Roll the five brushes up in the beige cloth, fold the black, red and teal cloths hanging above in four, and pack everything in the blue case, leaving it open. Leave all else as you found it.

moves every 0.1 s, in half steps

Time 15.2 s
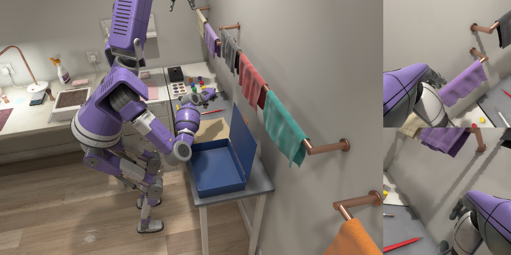C541 R515725556531587538559451564026t517519607i516575608m506543575r490540566e473714450 L481624632500600501400500493096t515512623i521394624m504394625r487393622e400622639

R526520480487524512500t500505499i500495500 L522584480498512499500
R528518480487524512500t500501500i501496500 L521582482500512500500
R528520480487524512500i500498500 L522584480500510500500
R528518482487522512500t500500499 L522580480499510502500
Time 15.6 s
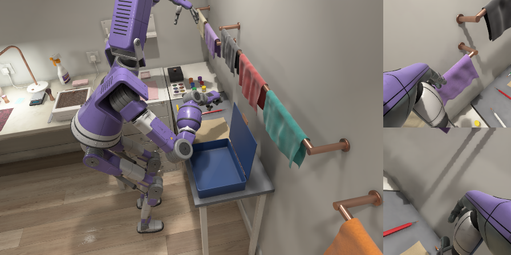C541 R520729551528593525573463557017t517524607i517568608m506543575r490540566e474715454 L486642628500600501400500501096t515512623i521394624m504394625r487393622e401633644

R528520480487522512500t500500499i500498499 L522582480500510500500
R530522481489522513500t500504499i501495498m500500498r500500498e515494518 L522582480500510500500
R530524481489522513500t500501500i500499500m500501500r500500499 L522582480498510499500
R535526481491522514500t500502501i500502501 L522582480498512499500
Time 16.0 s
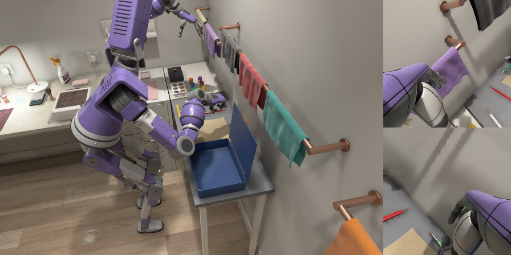C541 R526734547522597513585475547013t517526606i518565607m506543573r490540565e477714458 L490659623500600500400500508096t515512623i521394624m504394625r487393622e402642647

R535526481493522514500m500500501r500500501 L522580480500512500500
R537530479492524516500 L521582478500512500500
R537530479494524517500 L521582476500512500500
R539530480494522517500 L520580473499512497500
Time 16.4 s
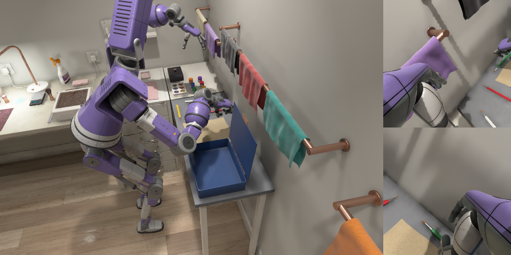C541 R533740542512599506593487533014t517527607i517568608m506544574r490540566e478714463 L495675619500600500401500517096t515512623i521394624m504394625r487393622e404647648

R537530481495522515500 L517576470499514497500
R532528482493520512500 L515576463497518497500
R529522485496518511500 L517574459498520495500
R521516488497512508500 L517572457498520495500
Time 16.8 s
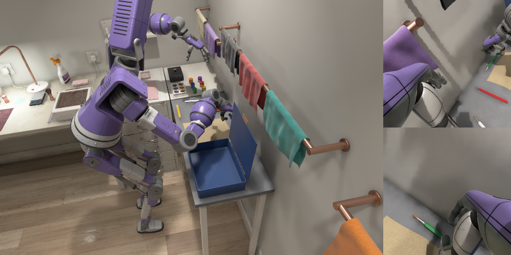C541 R539745539503600501598496522014t517527607i517568608m506544574r490540566e480713467 L498689613501600499404501527096t515512623i521394624m504394625r487393622e406648648

R513510492498508506500 L516572455498522495500
R506506496 L516572455498522495500
L516572455498522495500
L516572457498522495500
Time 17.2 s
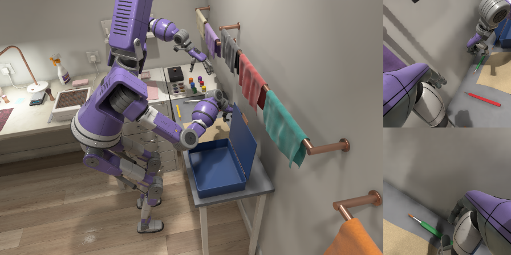C541 R542747537500600500599500517014t517527607i517568608m506544574r490540566e481712468 L501704604504600498409505541096t515512623i521394624m504394625r487393622e414641646

L517570457498520495500
L516564461499518496500
L513556464499516496500
L509542474499514497500
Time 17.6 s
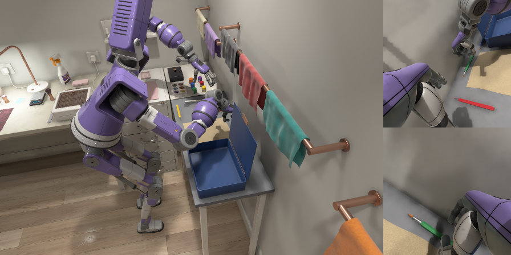C541 R541747537500600500599500517014t517527607i517568608m506544574r490540566e480712468 L505719594506600496417507555096t515512623i521394624m504394625r487393622e426638644

L505526485499508497500
L503512492499504497500
hold
hold
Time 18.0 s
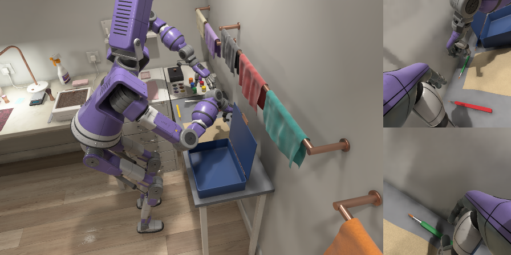C541 R541747537500600500599500517014t517527607i517568608m506544574r490540566e480712468 L506723592507600495419509558096t515512623i521394624m504394625r487393622e430638643

L502500501
hold
Ri500499500
R503502499
R505508498500502500500
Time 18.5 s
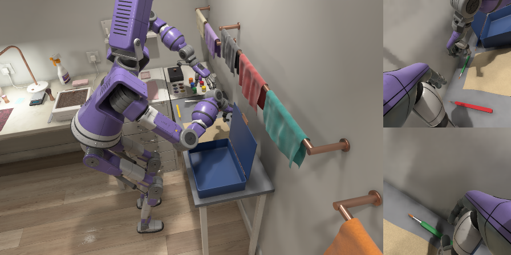C541 R542747537500600500599500517014t517527607i518567608m506543574r490540566e480712468 L506723592507600495419509558096t515512623i521394624m504394625r487393622e430638643

R508516495
R513526492500502500500
R517532489500502500500
R517536487500504500500
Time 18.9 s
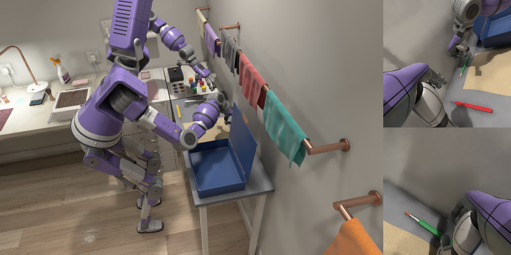C541 R544752536500600500599500515014t517527607i518567608m506543574r490540566e480713468 L506723592507600495419509558096t515512623i521394624m504394625r487393622e430638643

R514534490
R511530493
R505524498e499500497
R501522498
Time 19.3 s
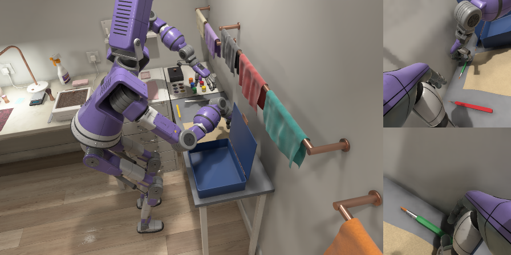C541 R546757534500600500599500514014t517527607i518567608m506543574r490540566e479714468 L506723592507600495419509558096t515512623i521394624m504394625r487393622e430638643

R501520498
R500520500
R500516500
R500514500
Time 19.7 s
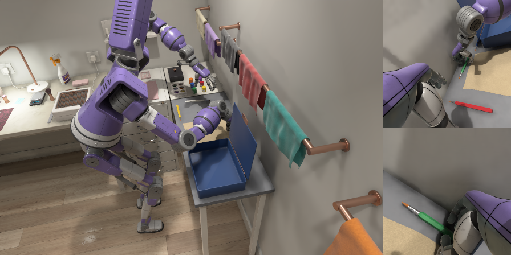C541 R546762534500600500599500514014t517527607i518567608m506543574r490540566e478715469 L506723592507600495419509558096t515512623i521394624m504394625r487393622e430638643

R500512500
R500508500
hold
hold
R500502500
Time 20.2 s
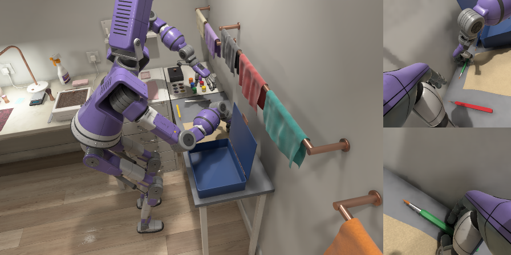C541 R546763534500600500599500514014t517527607i518567608m506543574r490540566e478715469 L506723592507600495419509558096t515512623i521394624m504394625r487393622e430638643

R500504500
hold
hold
hold
R500502500
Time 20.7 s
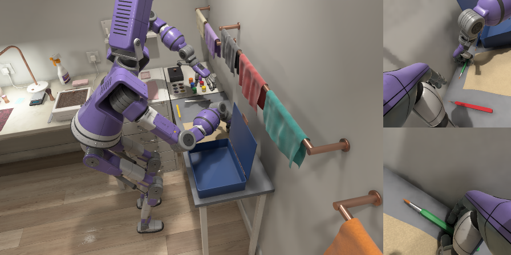C541 R546764534500600500599500514014t517527607i518567608m506543574r490540566e478715469 L506723592507600495419509558096t515512623i521394624m504394625r487393622e430638643

R500504500
R500504500
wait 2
R500502500
R500504500
hold
Rt500501499
hold
Ri499500500
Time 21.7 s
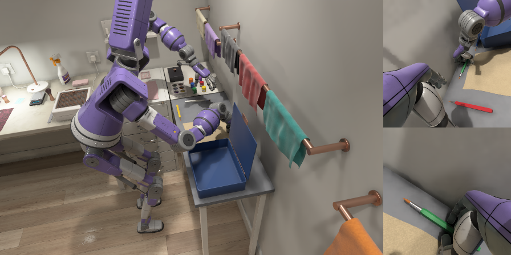C541 R546765534500600500599500514013t517528606i518567607m506543574r490540566e478715469 L506723592507600495419509558096t515512623i521394624m504394625r487393622e430638643

Rt501502500i500497500
Rt500504500i500495500
R500500500t500504500
Rt500503500i500496501
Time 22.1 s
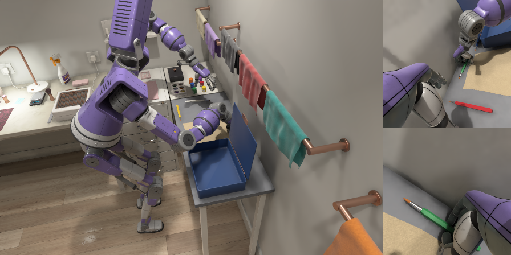C541 R546765534500600500599500514007t517531606i518562607m506543574r490540566e478715469 L506723592507600495419509558096t515512623i521394624m504394625r487393622e430638643

R500500500t500502500i500496500
Rt500502500i500495500
Rt500502500i500495500
Ri500500501
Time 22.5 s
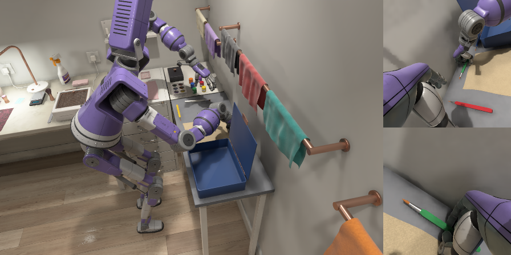C541 R546765534500600500599500514003t517533607i518558608m506543574r490540566e478715469 L506723592507600495419509558096t515512623i521394624m504394625r487393622e430638643

Rt500501499i500499499m500500499r500500499
Rt501502498i501497498m500500497r500500497
hold
Rt501503499i501496499m500500497r500500497
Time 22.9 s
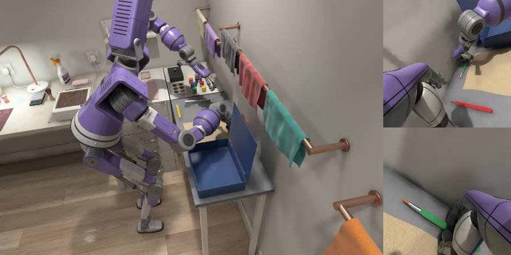C541 R546765534500600500599500514002t518534605i519558607m506543571r490541563e478715469 L506723592507600495419509558096t515512623i521394624m504394625r487393622e430638643

Rt500503499m500500497r500500497
Rm500500497r500500497
Rm500500497r500500497
Rm500500497
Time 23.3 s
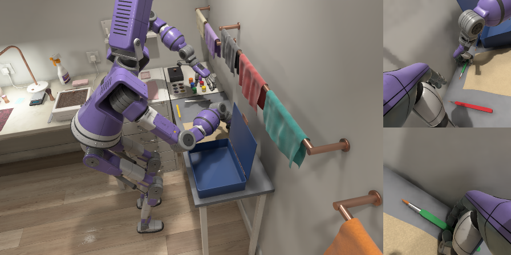C541 R546765534500600500599500514002t518534606i519558608m506544567r490541559e478715469 L506723592507600495419509558096t515512623i521394624m504394625r487393622e430638643

Rm500500497r500501498
hold
hold
R500498500
R500496500
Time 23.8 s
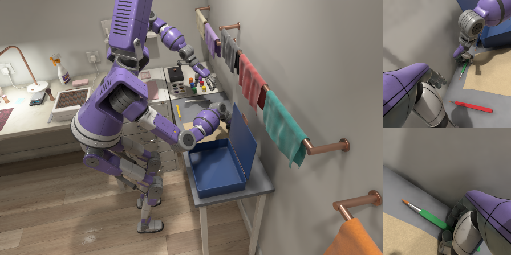C541 R546765534500600500599500514002t518534606i519558608m506544565r490542558e478715469 L506723592507600495419509558096t515512623i521394624m504394625r487393622e430638643

R500490500
R500486500
R500482500
R497478501
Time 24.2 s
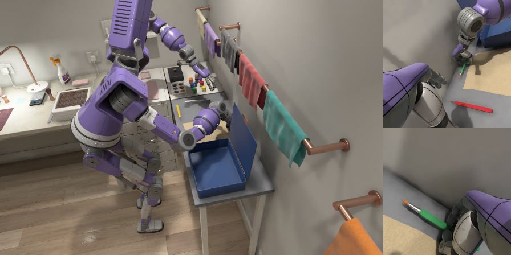C541 R546762534500600500599500514002t518534606i519558608m506544565r490542558e478715469 L506723592507600495419509558096t515512623i521394624m504394625r487393622e430638643

R491472501
R487468502
R483466500
R483466500
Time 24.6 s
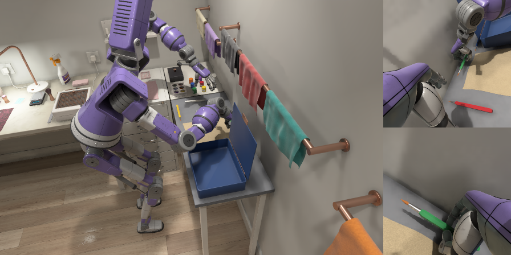C541 R544757534500600500599500514002t518534606i519558608m506544565r490542558e478714467 L506723592507600495419509558096t515512623i521394624m504394625r487393622e430638643

R487472502
R493482502
R497492501
hold
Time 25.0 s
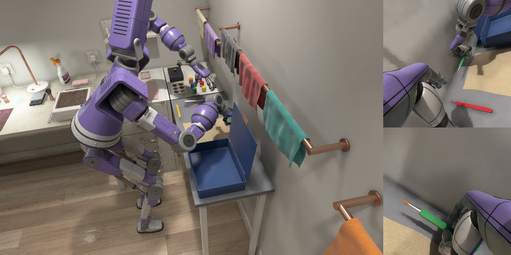C541 R542752535500600500599500514002t518534606i519558608m506544565r490542558e479714467 L506723592507600495419509558096t515512623i521394624m504394625r487393622e430638643

hold
R492500499e502496494
R484498498
R468496495
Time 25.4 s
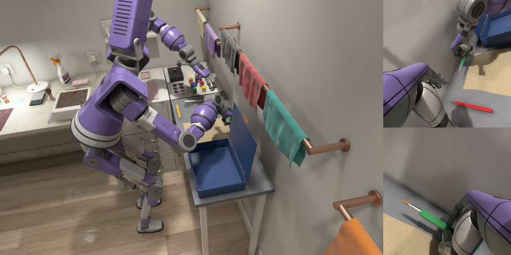C541 R540751534500600500599500514002t518534606i519558608m506544565r490542558e479714466 L506723592507600495419509558096t515512623i521394624m504394625r487393622e430638643

R453496496t500503499i500496497m500501499r500501499
R440494495
R432494493
R428496493
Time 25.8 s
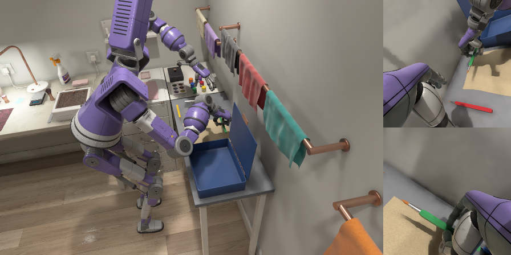C541 R527750533500600500599500514002t517534606i518558607m506544564r490542557e474717462 L506723592507600495419509558096t515512623i521394624m504394625r487393622e430638643

R428496493
R428500493e478514479
R432506495499498502500
R434512495
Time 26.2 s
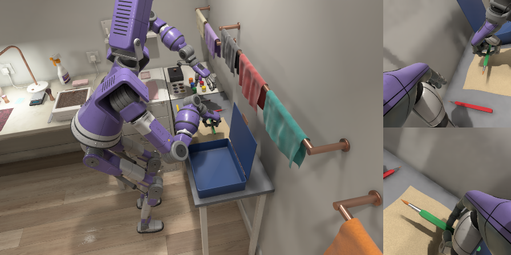C541 R513751532500600500599500515002t517534606i518558607m506544564r490542557e469720458 L506723592507600495419509558096t515512623i521394624m504394625r487393622e430638643

R438518495
R440520495
R446522496
R457522495
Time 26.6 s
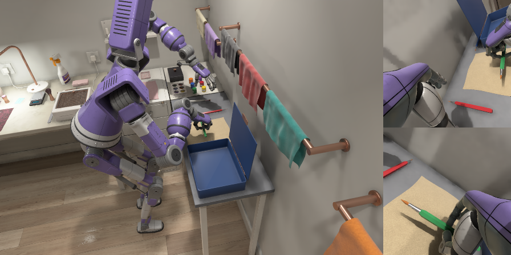C541 R501755531500600500599500515002t517534606i518558607m506544564r490542557e462724455 L506723592507600495419509558096t515512623i521394624m504394625r487393622e430638643

R469524497
R481524500e490502492
R492524499
R498522499
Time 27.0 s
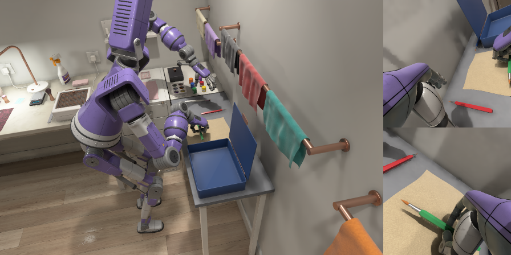C541 R498760531500600500599500515002t517534606i518558607m506544564r490542557e459725454 L506723592507600495419509558096t515512623i521394624m504394625r487393622e430638643

R500522500
R500520500
R500518500
R500512500
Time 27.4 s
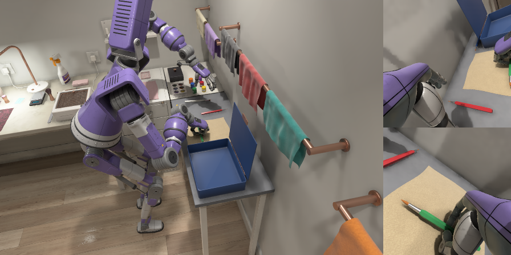C541 R498763531499600500599501515002t517534606i518558607m506544564r490542557e458726453 L506723592507600495419509558096t515512623i521394624m504394625r487393622e430638643

R500508500
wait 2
R500500500
hold
Rt501502499i501497499
Rt500501500i500499500
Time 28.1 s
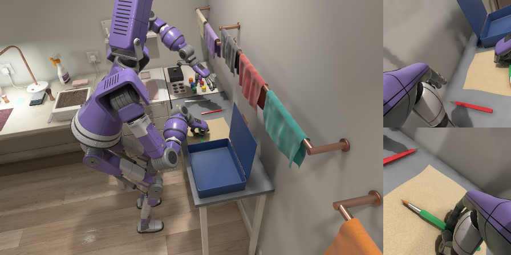C541 R498764531499600500599501515002t517534606i518558607m506544564r490543557e457726453 L506723592507600495419509558096t515512623i521394624m504394625r487393622e430638643

Rt500499500i500501500
Rt500498500
Rt500498500i500502499
Rt500497500i500502499
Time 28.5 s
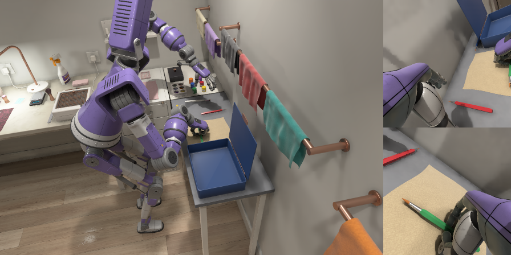C541 R498764531499600500599501515005t518532606i518559607m506544564r490542557e457726453 L506723592507600495419509558096t515512623i521394624m504394625r487393622e430638643

Rt500496500i499506500m500500502r500499501
Rm500499505r500499505
Rm500500506r500499505
Rm500500506r500499506
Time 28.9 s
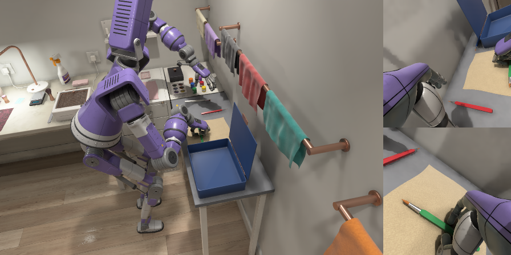C541 R498764531499600500599501515011t518528606i518565607m506544569r490541561e457726453 L506723592507600495419509558096t515512623i521394624m504394625r487393622e430638643

Rm500500505r500499504
Rr500499503
hold
Rm500500501
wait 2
R500498500
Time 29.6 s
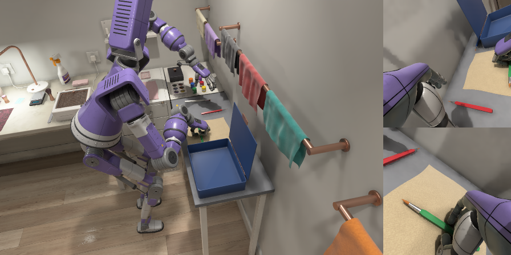C541 R498764531499600500599501515012t518528606i518565607m506543574r490540566e457726453 L506723592507600495419509558096t515512623i521394624m504394625r487393622e430638643

R500494500
R500486500
R500480500
R501476498
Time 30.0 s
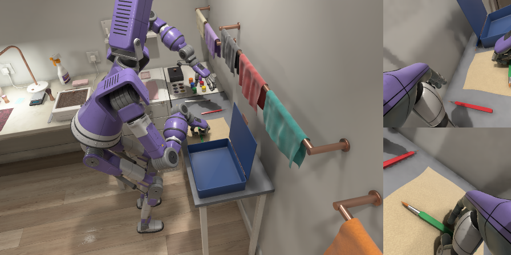C541 R498762531500600500599500515012t518528606i518565607m506543574r490540566e458726453 L506723592507600495419509558096t515512623i521394624m504394625r487393622e430638643

R503470497
R508466490498498499500
R511464481498496499500
R516462472500494500500e519478471
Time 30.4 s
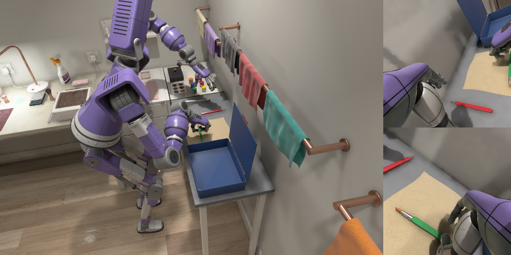C541 R499755529500600500599500516012t518528606i518565607m506543574r490540566e460724452 L506723592507600495419509558096t515512623i521394624m504394625r487393622e430638643

R523458466500492500500e522472461
R524458464500490500500
R523458459500490500500
R521460454499492502500
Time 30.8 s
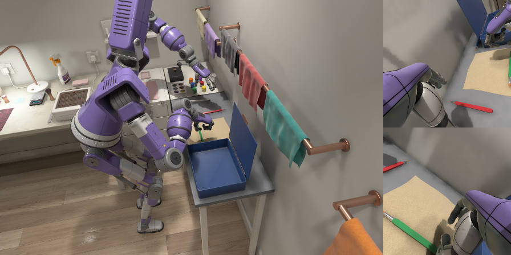C541 R503747521500600500597500522012t518528606i517565607m506544574r490540566e464718444 L506723592507600495419509558096t515512623i521394624m504394625r487393622e430638643

R520462450499496504500
R518466445498498506500
R515468442500498506500
R514470437500498506500
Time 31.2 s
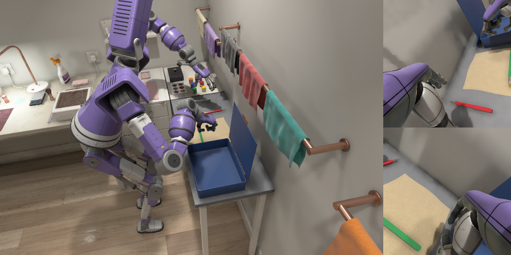C541 R507739510497600499597503525012t518528606i517565607m506544574r490540566e464712434 L506723592507600495419509558096t515512623i521394624m504394625r487393622e430638643

R512472438498500506500
R511476446498500506500e497460454
R508478454498500506500
R508486467
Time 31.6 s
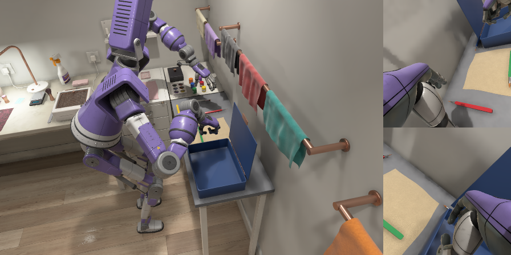C541 R509734499493600498597507525012t518528606i517565607m506544574r490540566e463704425 L506723592507600495419509558096t515512623i521394624m504394625r487393622e430638643

R505492481499500504500
R503496491
hold
hold
